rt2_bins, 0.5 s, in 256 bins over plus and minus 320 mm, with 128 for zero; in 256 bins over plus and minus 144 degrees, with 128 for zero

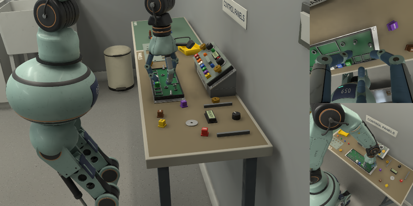R 328 -181 66, 0 0 -100, -71 -70 -1, 46, tips 0 -31 146, 27 15 146, -27 15 146. Base. Camera 231 -1361 542, 4 90 -43, 99 -8 -7

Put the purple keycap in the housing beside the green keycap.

0 144 94 121 128 128 128 169 128 128 128 128 128 128 128 128 128 128 128 128
